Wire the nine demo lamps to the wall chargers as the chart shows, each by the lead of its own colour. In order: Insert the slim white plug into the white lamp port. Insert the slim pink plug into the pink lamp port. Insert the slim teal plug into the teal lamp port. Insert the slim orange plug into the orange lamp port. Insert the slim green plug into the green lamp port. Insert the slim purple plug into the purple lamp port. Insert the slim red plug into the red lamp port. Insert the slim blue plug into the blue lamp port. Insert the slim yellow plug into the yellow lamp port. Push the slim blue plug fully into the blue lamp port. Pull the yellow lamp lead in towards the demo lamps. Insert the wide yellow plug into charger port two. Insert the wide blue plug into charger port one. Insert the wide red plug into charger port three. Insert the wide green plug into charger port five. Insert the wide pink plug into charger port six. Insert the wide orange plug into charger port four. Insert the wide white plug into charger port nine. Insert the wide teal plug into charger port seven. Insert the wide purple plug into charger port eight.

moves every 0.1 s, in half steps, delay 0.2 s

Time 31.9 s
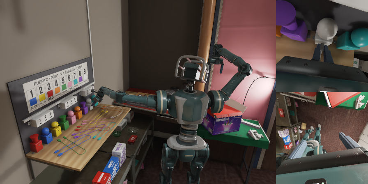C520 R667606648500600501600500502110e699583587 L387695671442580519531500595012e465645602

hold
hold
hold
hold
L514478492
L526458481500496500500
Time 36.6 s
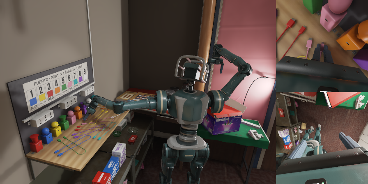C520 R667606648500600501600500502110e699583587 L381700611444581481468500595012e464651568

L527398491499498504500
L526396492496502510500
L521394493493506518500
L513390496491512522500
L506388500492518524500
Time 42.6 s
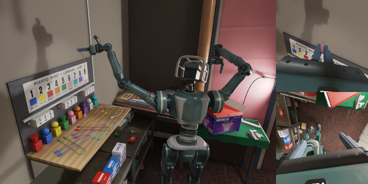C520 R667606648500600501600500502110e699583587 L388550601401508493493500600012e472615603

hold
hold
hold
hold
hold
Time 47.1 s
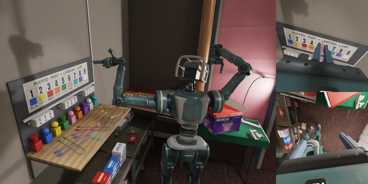C520 R667606648500600501600500502110e699582587 L417571594402507518518500598012e463641580

L506550547497514486500
L509570564495518483500
L511582572493520479500e502524459
L511586575492522477500e505524468
Re496502501 L513586577492522477500e505520473
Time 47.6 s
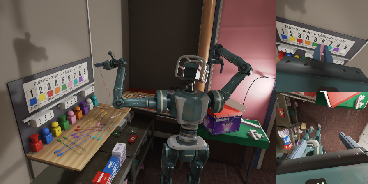C520 R667606648500600501600500502110e699582587 L419580603405515526526500596012e463645574

L513586577491518479500e506516477
L511584575492514480500
L511584575492508480500
L511584572490502481500
L502588554490500481500
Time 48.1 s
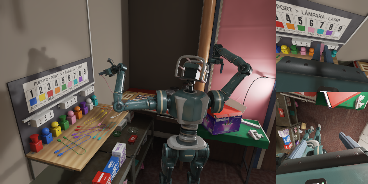C520 R667605648500600501600500502110e699582587 L422603624415535539542500591012e464650567

L490594529492502480500
L473594495492502480500e511520465
L461592465490500481500
L457590452490500481500
L457590450490500481500
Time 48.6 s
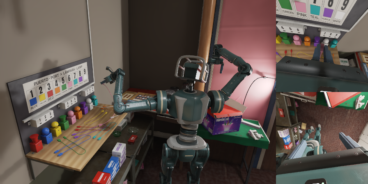C520 R667606648500600501600500502110e699582587 L421625635422551537543500590012e465652562

L456588451490500481500
L457588452490500481500e518520466
L457588452490500481500e516522473
L457588452490500481500e513516479
L454588452490500481500e510510485
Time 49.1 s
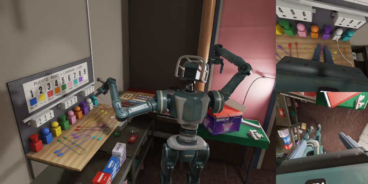C520 R667606648500600501600500502110e699582587 L408652621434568531543500590012e471658549

L453586454492500483500e507510490
L444580456495500489500
L434574461497498494500
L430570462499496499500
L429568463500492503500
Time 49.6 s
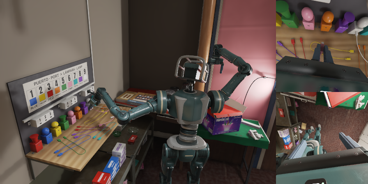C520 R667606648500600501600500502110e699583587 L395676609446580526543500590012e473661545

L428560475500486506500
L431548486500482506500
L445530500501486504500
L462516509501492504500
L480504508500496503500
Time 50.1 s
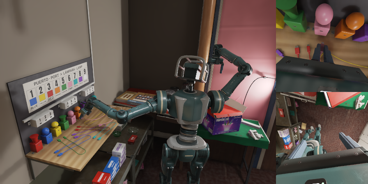C520 R667606648500600501600500502110e699582587 L376693600443580520534501594012e471661551

L493498504
hold
hold
hold
hold
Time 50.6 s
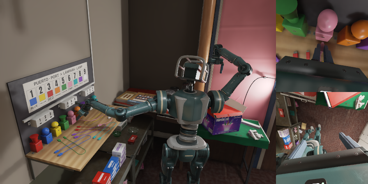C520 R667606648500600501600500502110e699582587 L371696601441579518531501595012e468660555

hold
hold
hold
hold
hold
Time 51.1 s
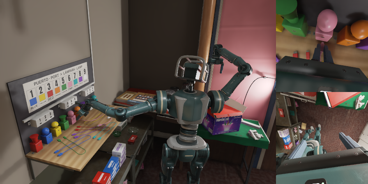C520 R667606648500600501600500502110e699582587 L371695601441579518531501595012e468660555

hold
hold
hold
hold
L492498500
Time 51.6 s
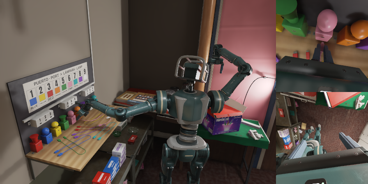C520 R667606648500600501600500502110e699582587 L371695601441579518531501595012e468660555

L484498501
L486498503
L490500501
L491502503
L491502503
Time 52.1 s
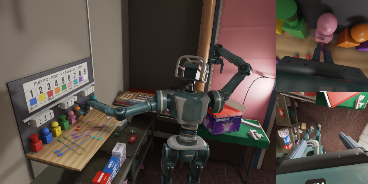C520 R667606648500600501600500502110e699582587 L369695602441579518531501595012e467659558

L491502503
L490502504
L489502505
L486502505
L484504507
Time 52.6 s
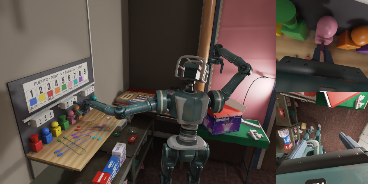C520 R667606648500600501600500502110e699582587 L367695602441579518531501595012e466658561

L484504507
hold
hold
hold
L489504505
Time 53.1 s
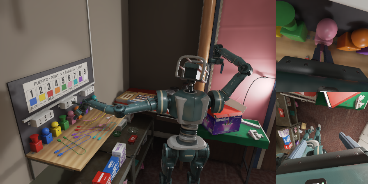C520 R667606648500600501600500502110e699582587 L365695602441579518530501595012e466657563

L486504505
L484504507
hold
hold
L496504504
L504500501e507518482
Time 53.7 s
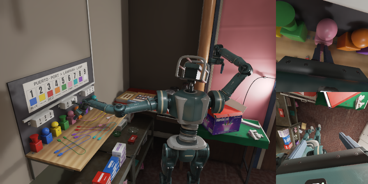C520 R668606648500600501600500502110e699582587 L365695602442580517531501595012e465656564

L506500500e506514486
hold
hold
hold
L504498501501500499518
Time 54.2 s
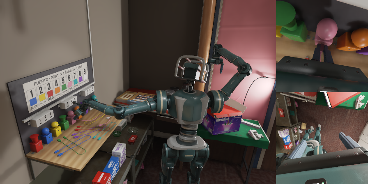C520 R667606648500600501600500502110e699583587 L365696602440578518530501595012e466658562

hold
hold
L501502499
hold
hold
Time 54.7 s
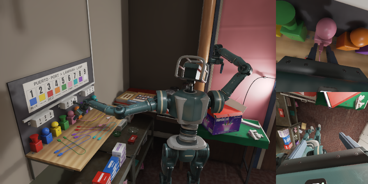C520 R667606648500600501600500502110e699582587 L366695603440578518530501595030e466659562

hold
L511486497
L523470492
L536464488
L544466485
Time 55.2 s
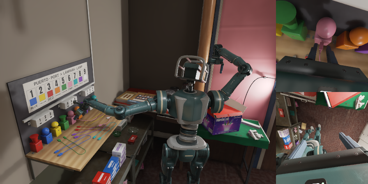C520 R667606648500600501600500502110e699582587 L368693602441578518530501595030e467659560

L546480484
L541494485
L527500491499500499500
hold
hold
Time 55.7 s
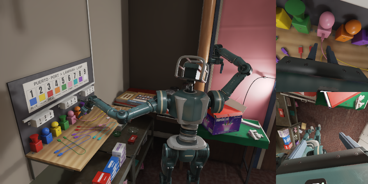C520 R667606648500600501600500502110e699582587 L379688598440578518530501595030e472661549

hold
B501499500
B507497500
B519493500
B533489501
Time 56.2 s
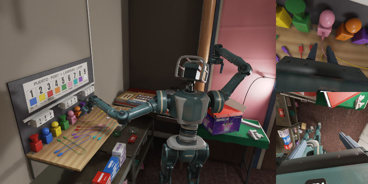C520 R667605648500600501600500502110e699582587 L379688599441579518530501595030e472661548

B544485502
B552482503
B557481503
B558480502
B555481502
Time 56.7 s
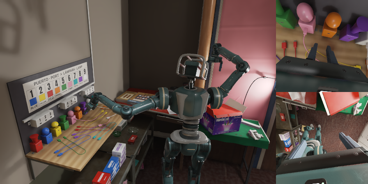C520 R673606670500600501600500503110e705583606 L386688619441579518530501595030e478661566

B548484502
B538487502
B526491501
B512496501
hold
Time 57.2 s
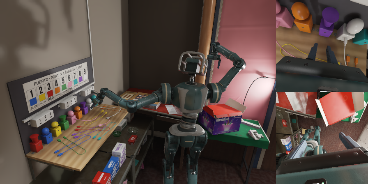C520 R681606698500600501600500503110e713583635 L394687644441579517529501596030e487661593

hold
hold
hold
hold
hold
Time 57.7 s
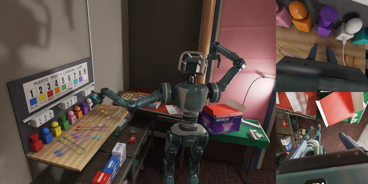C520 R681605698500600501600500504110e714582638 L394688644441579517529501596030e488661596

hold
L503502475500490500500
L511502448500478500500
L516504427500468500500
L517506417500464497500
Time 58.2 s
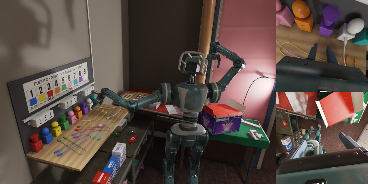C520 R681606699500600501600500504110e714582638 L395688641440579514524501597030e489661595

L517506411500462497500
L516506413500462500500e522508471
L519506413500462500500e522510474
L520506414500464497500e522508476
L519506413500464497500e520506478
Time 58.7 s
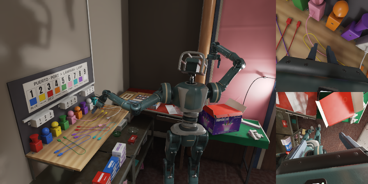C520 R681606699500600501600500504110e714583638 L400689619439579494490501600030e495663586

L519506413501462499500
L522506413500462500500
L520506414500462500500
L520506414500462497500
L522506413500462497500
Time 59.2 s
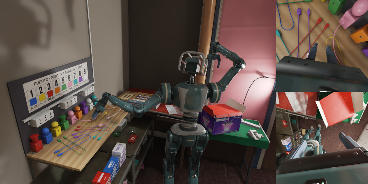C520 R681606699500600501600500504110e714583638 L406691595446580474457500590030e501665579

L522506413501462499500
L523506414500462500500
L521504416500464500500
L521504416501464499500
L523506420501464499500
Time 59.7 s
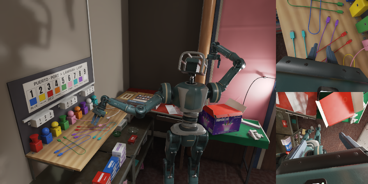C520 R681606699500600501600500504110e714583638 L412692571459581458428500569030e504664576

L521506427500466500500
L515504444500474500500
L509502463500484500500
L505500482500492500500
hold
